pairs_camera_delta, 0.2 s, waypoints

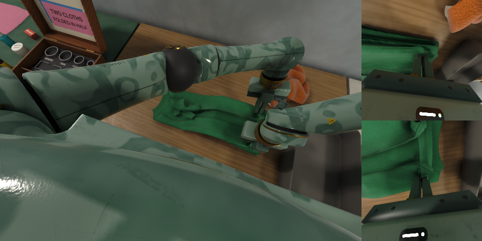R 241 67 498, 12 27 96, 94 28 -20, 6. L 290 -40 541, 12 63 77, 92 22 -33, 5. Base. Head 20 69. Camera 554, 0 -36 -93

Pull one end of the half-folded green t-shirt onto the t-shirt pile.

R: position x=+1 y=+7 z=+6 rotation rx=+1.8 ry=-4.0 rz=+1.7 grip=+1 | L: position x=-1 y=+4 z=+6 grip=+2 | base forward=+0 left=+0 turn_left=+0.0
